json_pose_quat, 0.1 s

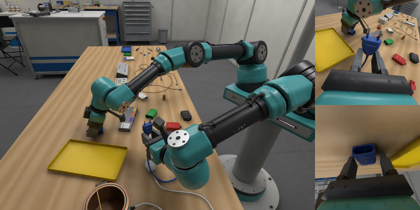R 928 -321 821, 38 -15 -91, 36 93 0, 60. L 810 -68 906, 0 -98 -20, -100 0 0, 26. Camera 1054 299 1324, -50 -67 -55, -81 59 2
{"right": {"position": [0.928, -0.321, 0.821], "rotation": [0.207, 0.178, 0.961, -0.038], "gripper": 0.060}, "left": {"position": [0.810, -0.068, 0.906], "rotation": [0.447, 0.548, -0.549, 0.445], "gripper": 0.026}}

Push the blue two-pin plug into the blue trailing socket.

{"right": {"position": [0.929, -0.321, 0.821], "rotation": [0.207, 0.174, 0.962, -0.037], "gripper": 0.020}, "left": {"gripper": 0.000}}
